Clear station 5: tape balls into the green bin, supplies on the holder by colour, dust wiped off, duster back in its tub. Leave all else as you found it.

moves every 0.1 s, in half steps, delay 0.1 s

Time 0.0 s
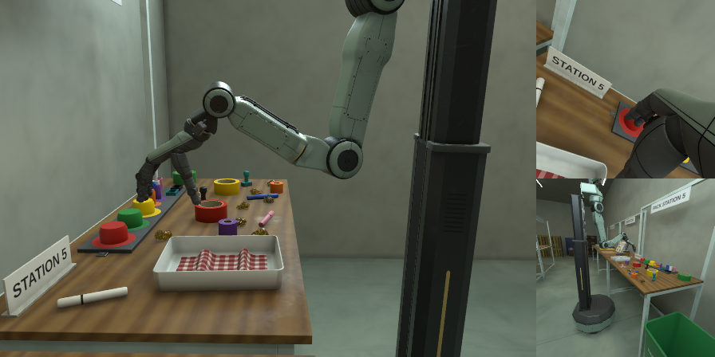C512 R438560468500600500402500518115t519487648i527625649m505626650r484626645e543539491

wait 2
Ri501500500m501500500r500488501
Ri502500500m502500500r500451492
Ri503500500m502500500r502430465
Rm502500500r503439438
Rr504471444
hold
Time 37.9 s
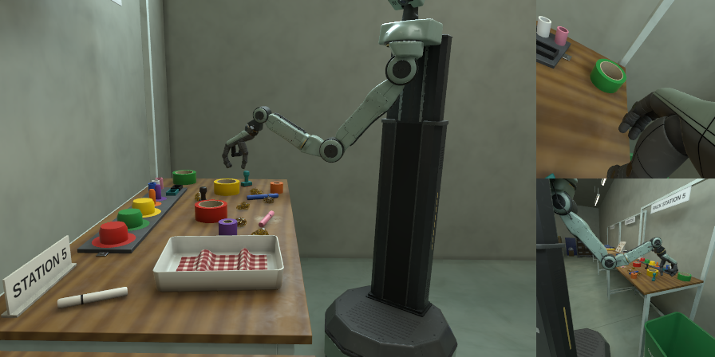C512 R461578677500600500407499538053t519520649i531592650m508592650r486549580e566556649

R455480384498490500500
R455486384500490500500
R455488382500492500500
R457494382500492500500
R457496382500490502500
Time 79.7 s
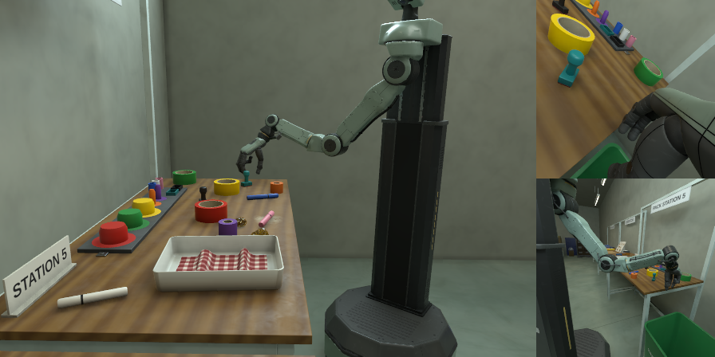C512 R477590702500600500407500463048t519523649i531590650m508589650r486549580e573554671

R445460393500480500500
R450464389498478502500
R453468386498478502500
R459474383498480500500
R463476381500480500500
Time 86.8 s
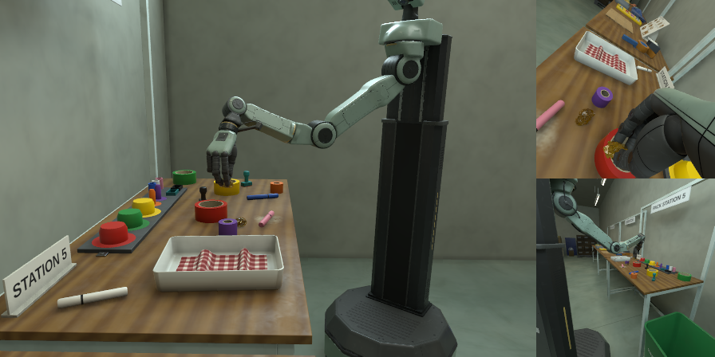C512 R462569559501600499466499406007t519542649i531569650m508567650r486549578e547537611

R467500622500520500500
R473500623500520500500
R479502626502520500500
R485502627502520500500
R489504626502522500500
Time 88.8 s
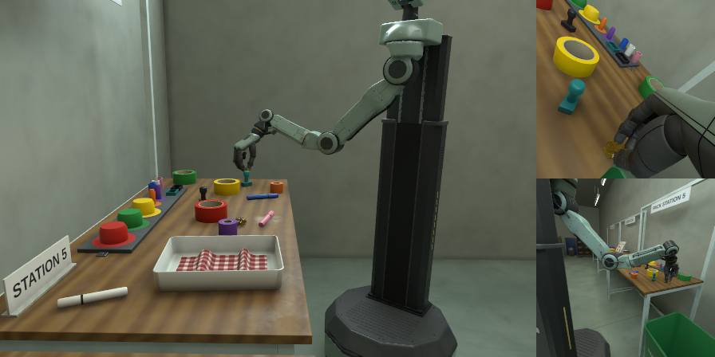C512 R474586696500600499408500460007t519542649i531569650m508567650r486549578e569552669

R565558593502520498500
R564562588502520498500
R561572580502518500500
R555582567502514500500
R538590546500510500500
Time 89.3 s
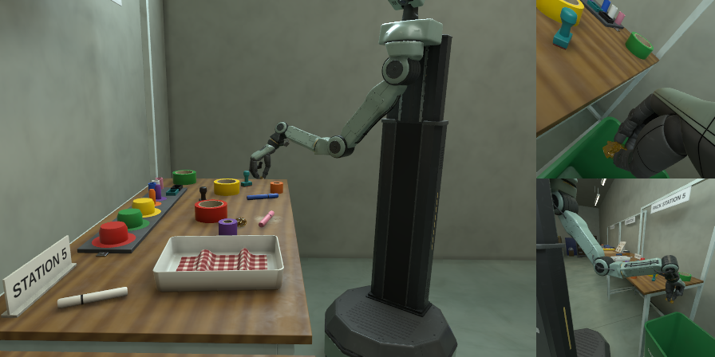C512 R491604722500600499402500478007t519542649i531569650m508567650r486549578e582557675

R520596525502506500500
R508598511
R502598500
R498588498
R500574498
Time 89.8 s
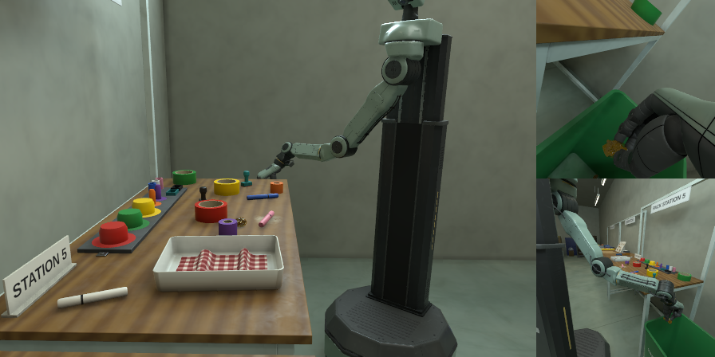C512 R497631729500600499401500483007t519542649i531568650m508567650r486549578e584556678

R498540498
hold
R498498498500502500500
hold
hold
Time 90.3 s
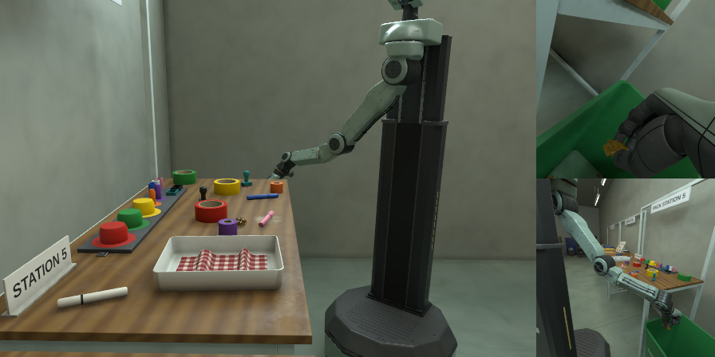C512 R497641729500600500401500484007t519542649i531568650m508567650r486549578e582554680

hold
hold
R500498500t501500500i500500499m501501500
R500496500t500493500i500508500m501509500r500500501
Rt500485500i500514500m500517500
Rt500484500i500515500m500517500r500500501
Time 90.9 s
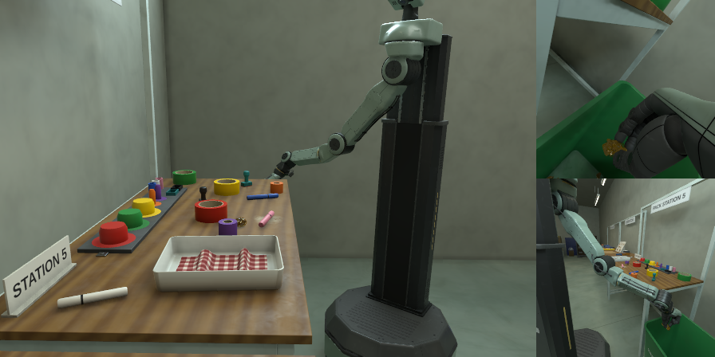C512 R497640729500600499401500484014t519539649i531572650m509572650r486549579e582554680

Ri500512500m500512500
Ri500507500
hold
hold
hold
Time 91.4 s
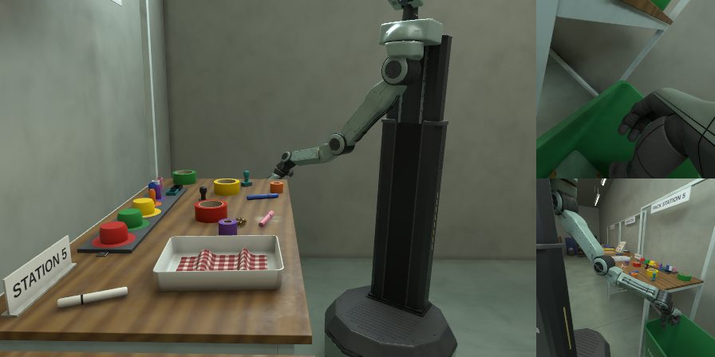C512 R497640729500600499401500484043t519525649i531587650m508587650r486549579e582554680

hold
hold
hold
hold
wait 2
R500466500
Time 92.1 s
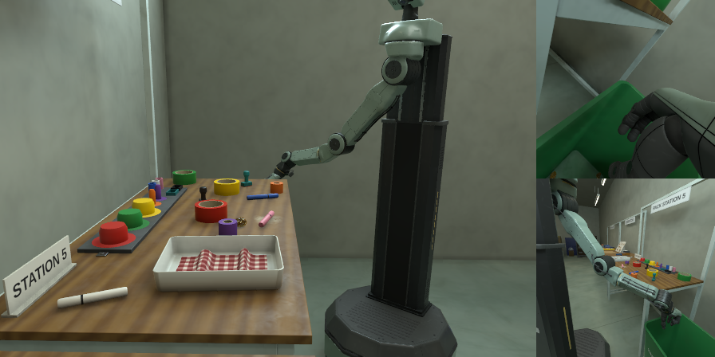C512 R497640729500600499401500484043t519525649i531588650m508588650r486549579e582554680

R498432500
R493412491500498498500t500496500i500503500m500504500
R487404478t500494500i500505500m500505500
R472402457499498494500
R458402441500496490500
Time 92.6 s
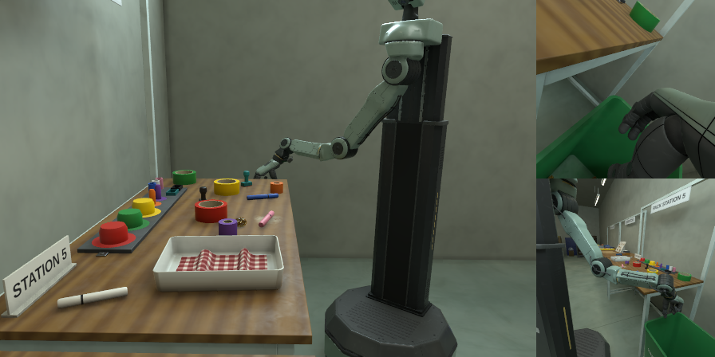C512 R495620726501600500401501483051t519521649i531591650m508591650r486549579e584558676

R450402430502494488500
R449406425502496488500
R449410424500496488500
R449412420502496488500
R450418416504496488500
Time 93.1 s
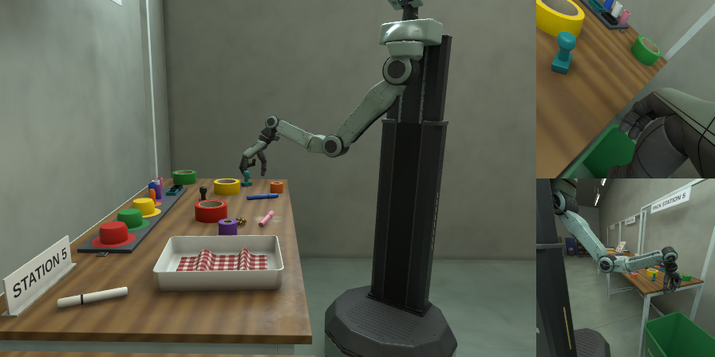C512 R482593706512599502403512479054t519519649i531592650m508592650r486549579e574555670

R451422410503496490500
R454430404503498490500
R455436398505498491500
R455442394505498491500
R458448389507500493500
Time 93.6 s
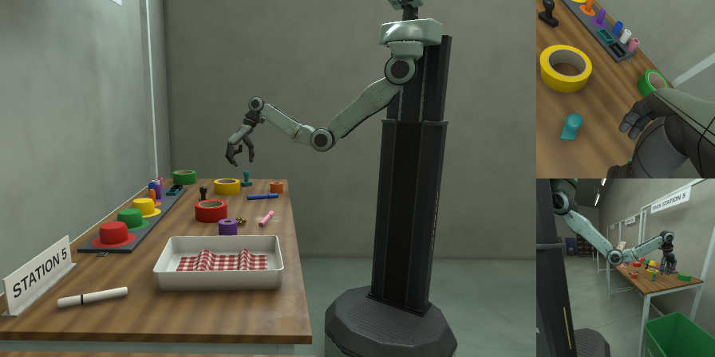C512 R469573680521597508405522478054t519519649i531593650m508592650r486549579e559547660

R463456385509500495500
R467462382509500495500
R472468378509502495500
R476476377509502497500
R481482374508502501500
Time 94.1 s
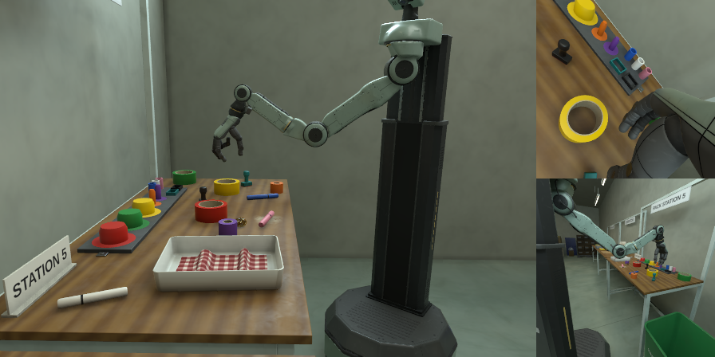C512 R459562647526595516406529481054t519519649i531593650m508592650r486549579e547539643

R485484372508502503500
R491488373510504503500
R497492372510504503500
R503496373507504505500
R507498374507504509500
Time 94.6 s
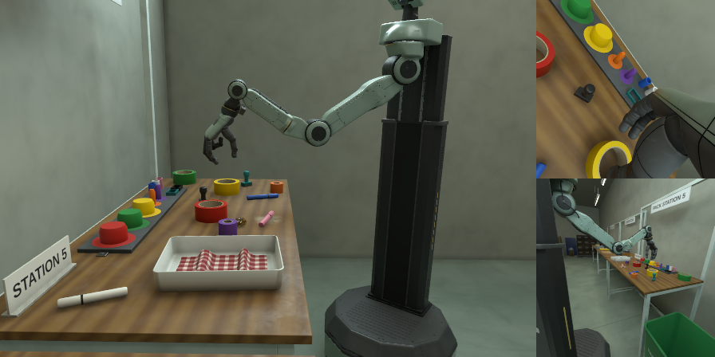C512 R456559612525594523405528487054t519519649i531593650m508592650r486549579e545536621

R513502373507504509500
R519504373505504509500
R523504376502506510500
R527504377502506512500
R535506378502506514500
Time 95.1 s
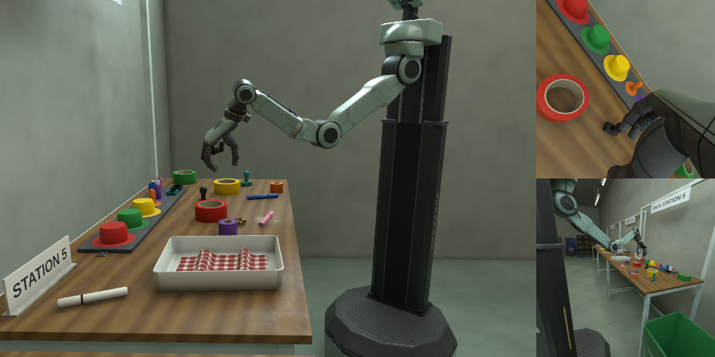C512 R460560576517595527402520493054t519519649i531593650m508592650r486549579e550535600

R543506379502506514500
R546508382500504514500
R550510384498504514500
R551520390498506514500
R547532400498506514500
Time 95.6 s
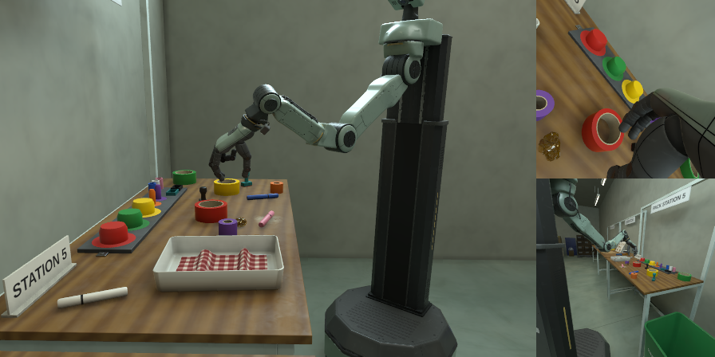C512 R472562543506596527400506499054t519519649i531593650m508592650r486549579e560536583

R533550432499502510500
R517560466
R505542491498500502500
hold
hold
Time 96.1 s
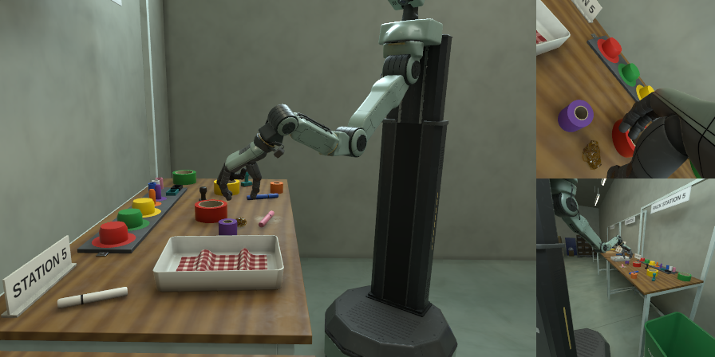C512 R478574530500597526400500501054t519519649i531593650m508592650r486549579e568539576

R500498500
R500502500
R498524500
R498552500t500504500i500498500m500499500
R498566502t500507500i500495500m500495500
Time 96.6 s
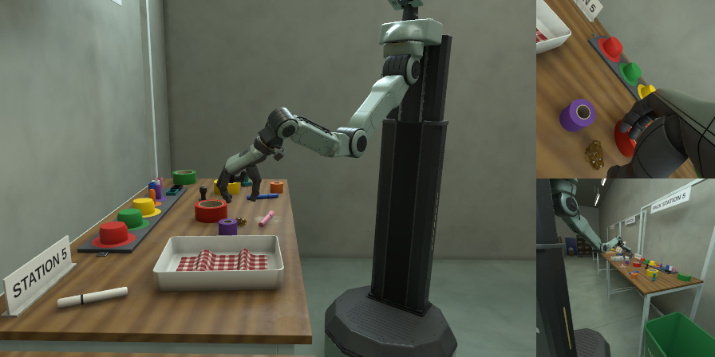C512 R477578530500597526400500501054t519519649i531592650m508592650r486549579e569540577

R498568500500500500500t500510500i500491500m500492500
R498560500t500511500i500490500m500490500
R500546500t500511500i500489500m500489500
R500524500t500510500i500489500m500489500
R500508500t500510500i500489500m500489500
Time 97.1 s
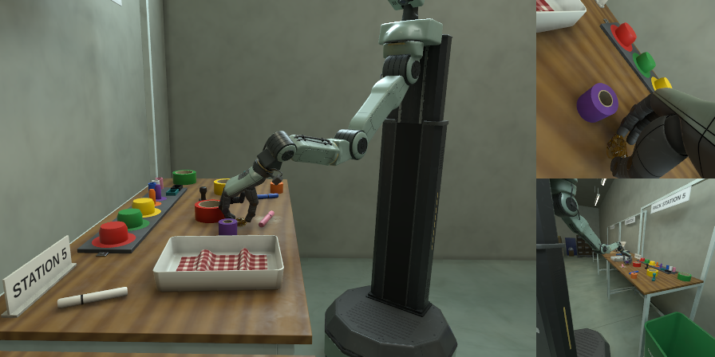C512 R477593530500597526400500501027t519534649i531580650m508580650r486549579e570542578

Rt501506500i500493500m500495500
Rt501505500i500493499m500495500
Rt501506498i499494498m500497499
Rt502516495i498490497m499493497r500500498
Rt503524492i497487496m499490496r500500496
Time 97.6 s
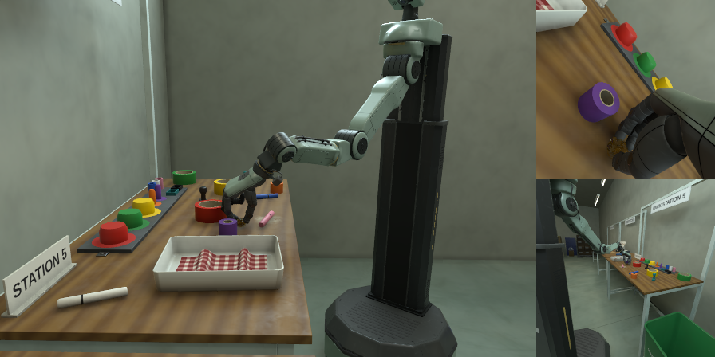C512 R477593530500597526400500501013t519539649i531572650m509571650r486549579e570542578

Rt503520494
Rt502514495i499491497m500494498r500500496
R500498500t502511496m500496498r500500497
R500478500t502509498i499493498m500497499r500500497
R500454500t502506498i499494498m500498499r500501497
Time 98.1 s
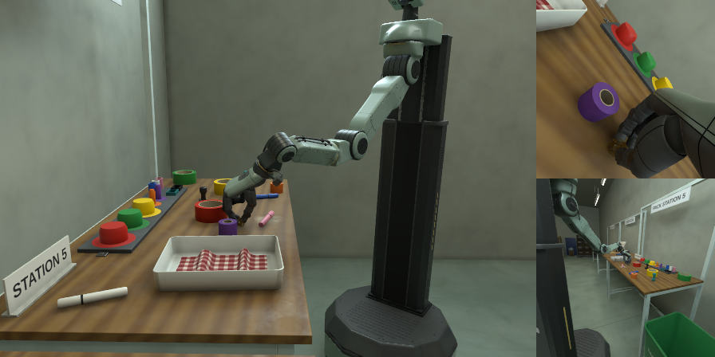C512 R477593530500597526400500501002t519547647i531568650m508567649r486549574e570542578

R500436500t502506499i499495499r500501497
R500428500t501504499m500498500r500501497
R500434500t501503499i499496499m500499500r500501497
R500450500t501502499r500501499
R500472500t501502500i499497499r500500502
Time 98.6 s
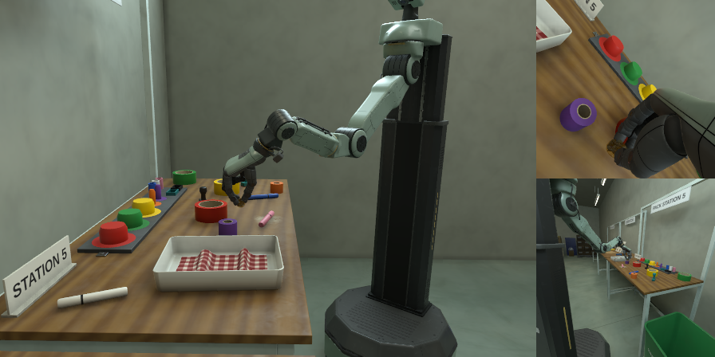C512 R477576530500597526400500501004t519544648i531568650m508567649r486550569e569540577

Rt501502500m499500500r500499504
R500500500t501502500r500499504
Rt501502500m500501501r500499504
R500496500t501501500i500498500r500500503
R499470506r500500503
